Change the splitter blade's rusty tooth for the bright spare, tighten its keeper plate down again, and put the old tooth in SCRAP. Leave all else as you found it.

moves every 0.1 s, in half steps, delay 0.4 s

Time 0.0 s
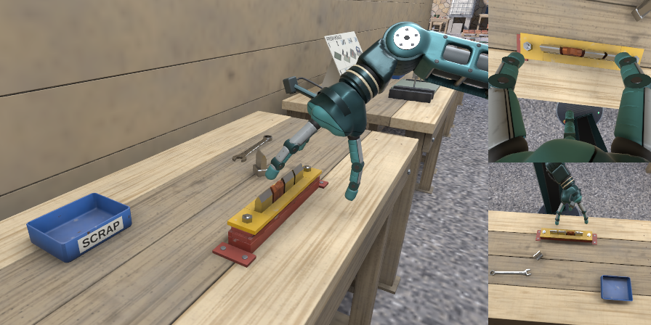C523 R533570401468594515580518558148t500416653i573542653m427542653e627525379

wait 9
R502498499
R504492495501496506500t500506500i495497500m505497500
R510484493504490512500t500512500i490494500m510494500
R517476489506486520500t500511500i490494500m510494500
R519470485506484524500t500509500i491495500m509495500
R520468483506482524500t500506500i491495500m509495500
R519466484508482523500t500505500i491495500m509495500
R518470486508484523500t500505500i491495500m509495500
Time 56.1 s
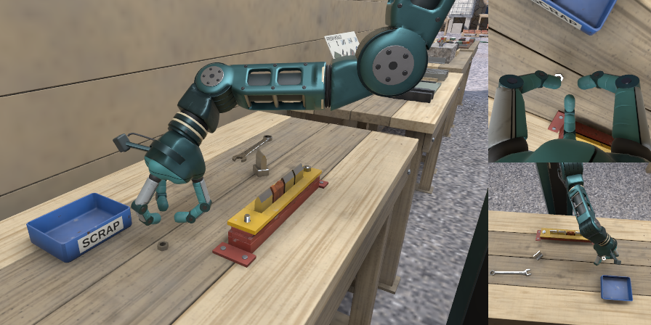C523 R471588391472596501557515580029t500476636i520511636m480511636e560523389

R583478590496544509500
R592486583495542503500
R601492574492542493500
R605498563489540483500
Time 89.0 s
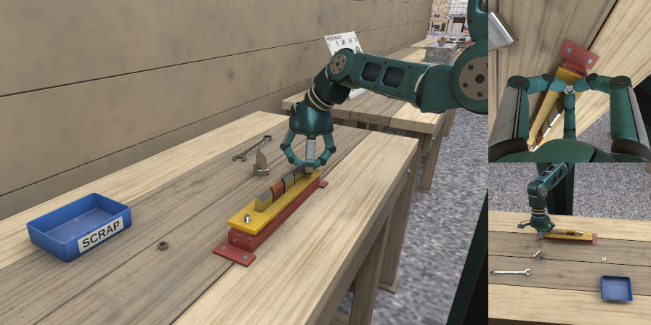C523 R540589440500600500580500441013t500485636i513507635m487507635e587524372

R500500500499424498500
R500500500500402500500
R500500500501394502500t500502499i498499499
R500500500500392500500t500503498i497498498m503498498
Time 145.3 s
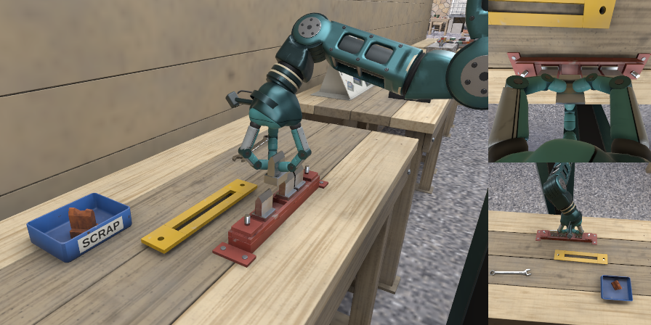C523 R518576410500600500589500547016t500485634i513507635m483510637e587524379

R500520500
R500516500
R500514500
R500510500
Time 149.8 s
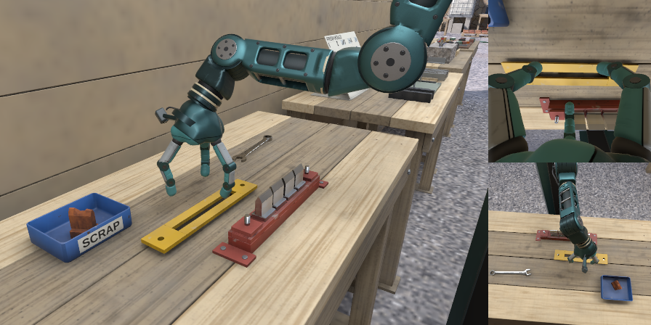C523 R484584412500600500589500546097t500443653i549528652m451528652e560521393

R500524500
R500518500
R500510500
hold
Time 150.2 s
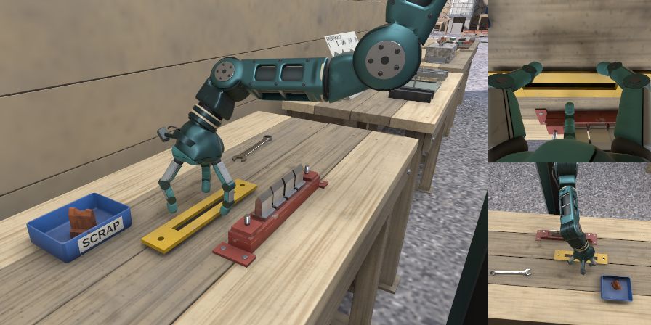C523 R484594413501600500590500545097t500443653i549528652m451528652e558521394

hold
Rt500503500i497498500m503498500
Rt500508500i492496500m508496500
Rt500512500i489494499m511494499
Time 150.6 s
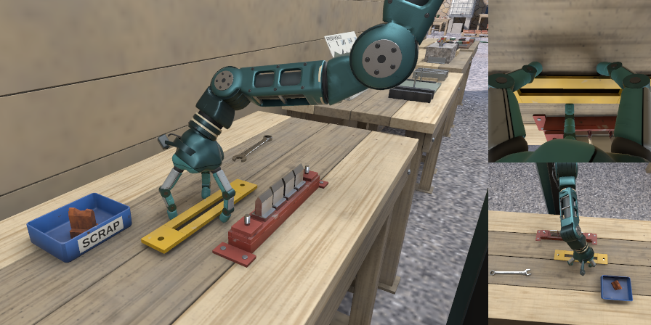C523 R483597413500600500590500545097t500443653i549528652m451528652e557520395

Rt500511498i489494496m511494496
Rt500509495i493496496m503498499
Rt500502499i496497500m507496500
Rt500508500i488493500m517490499
Rt500515499i479488496m527485494
Rm526485493
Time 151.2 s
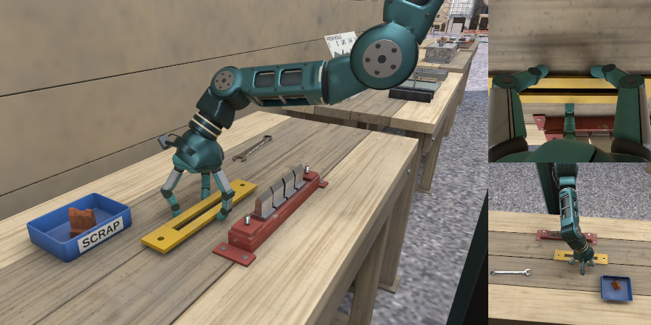C523 R484597413500600500590500545076t500454652i539522651m459524651e557520395

hold
hold
hold
R502496499
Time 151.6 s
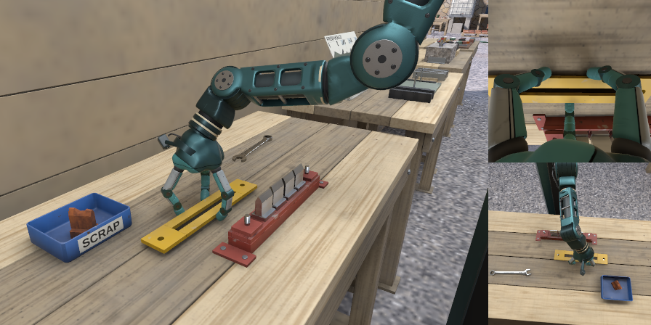C523 R483597413500600500589500545068t500460651i534519651m459524652e557520395

R502490499
R502476499
R498456501
R503434501
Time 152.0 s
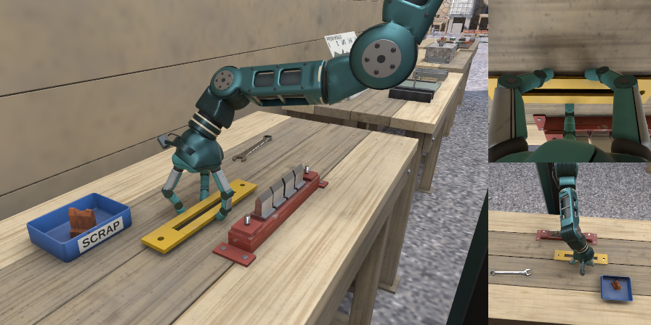C523 R483597413500600500589500545065t500462651i532518651m458524652e557520395

R514418502
R547430505500500500500
R580452506
R596470507
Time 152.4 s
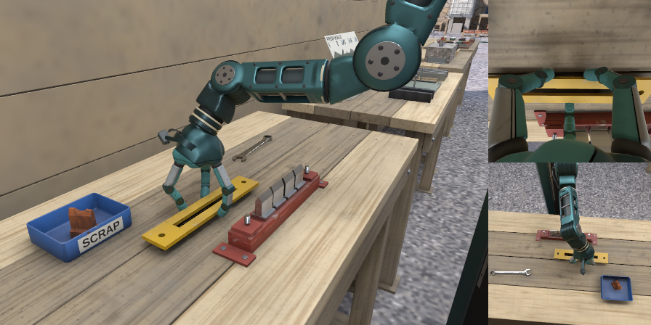C523 R484593413500600500589500545064t500463651i530517651m458525653e558521394

R592478508500498500500
R582484507
R571488506
R557488506
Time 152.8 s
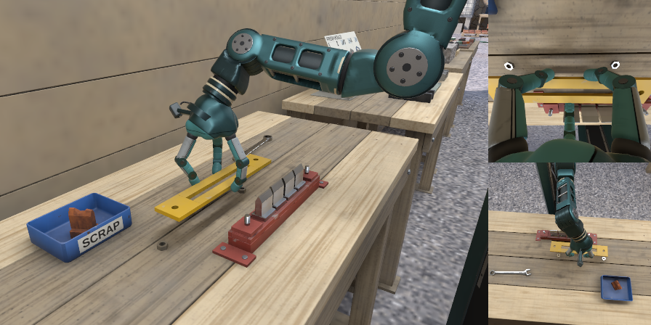C523 R493580413500600500590500545064t500464651i530517651m458525653e568523391

R549492504499498498500
R539492502
R528492501
R514494502
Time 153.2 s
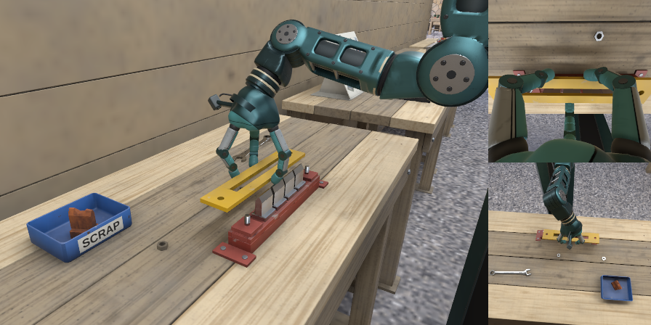C523 R511577415499600500589501545063t500464651i530517651m458525653e580524384

hold
R500496500
hold
hold
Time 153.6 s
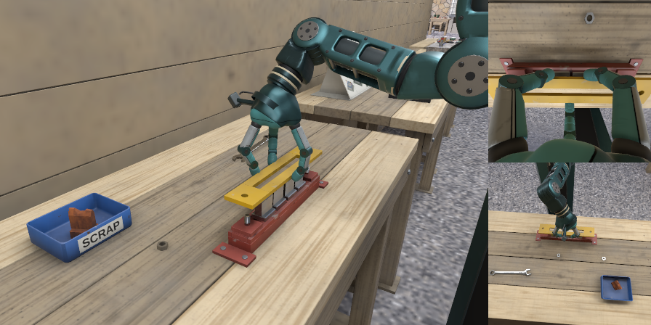C523 R519576416499600500589501546063t500464651i530517651m457525653e585524380

R502504499
R501514497499498498500
R501522497
R500522500
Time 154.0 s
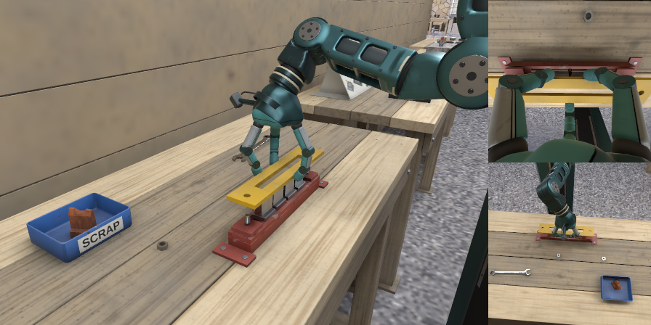C523 R520576416499600500589501546063t500464651i530517651m457525653e585524380

R500522500
R502522499
R500522500
R500520500
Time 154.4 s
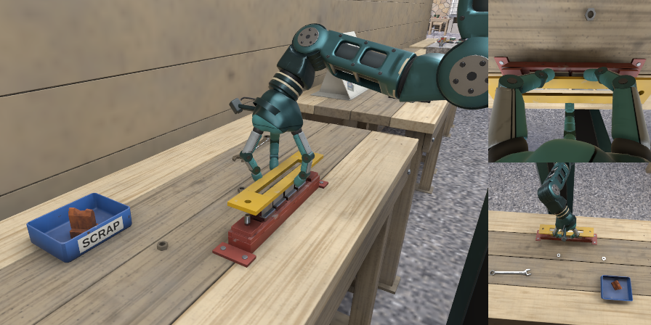C523 R520579415500600500588500547063t500464651i530517651m457525653e585524380

R500516500
R500512500
hold
hold
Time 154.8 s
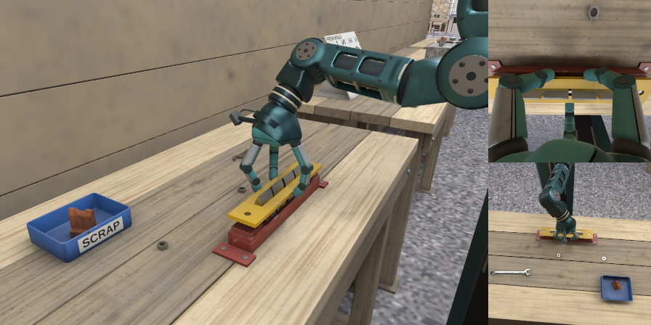C523 R520585415500600500588500547063t500464651i530517651m457525653e585524380

R502500499
hold
hold
R500496500
